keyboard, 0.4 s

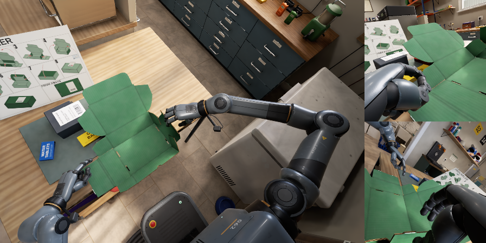R 103 678 301, -27 96 -3, -96 -27 -4, 40, tips 16 19 123, 26 75 124, 6 75 125, -15 76 121. L -227 798 89, 43 84 33, 24 25 -94, 0, tips 35 -77 94, 30 -110 121, 6 -40 64, -13 -38 59. Base. Camera 1645, 18 89 41, 98 -20 0

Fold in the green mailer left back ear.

R> a59 f33 s41 i2 q14 l14 L> a27 f16 w55 k3 q10 l19
